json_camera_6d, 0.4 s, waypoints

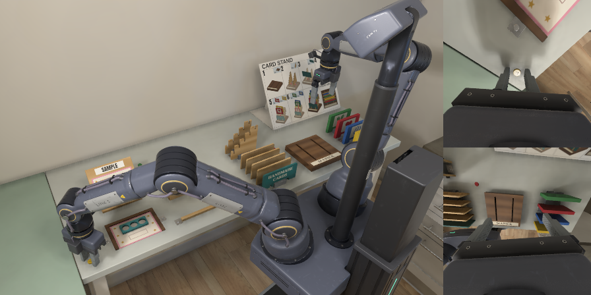R 402 -205 1488, -2 81 59, 76 -37 54, 110. L -385 327 1095, -3 81 59, 91 27 -33, 31. Base. Camera 932, 2 -81 -59
{"right": {"position": [0.402, -0.205, 1.488], "rotation": [-0.652, -0.457, 0.605, 0.758, -0.371, 0.536], "gripper": 0.110}, "left": {"position": [-0.385, 0.327, 1.095], "rotation": [0.422, -0.527, 0.738, 0.906, 0.269, -0.327], "gripper": 0.031}, "base": [0.000, 0.000, 0.000]}

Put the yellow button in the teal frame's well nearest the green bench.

{"right": {"position": [0.402, -0.205, 1.488], "rotation": [-0.652, -0.459, 0.604, 0.758, -0.370, 0.536], "gripper": 0.110}, "left": {"position": [-0.385, 0.327, 1.095], "rotation": [0.422, -0.527, 0.738, 0.906, 0.269, -0.327], "gripper": 0.013}, "base": [0.000, 0.000, 0.000]}
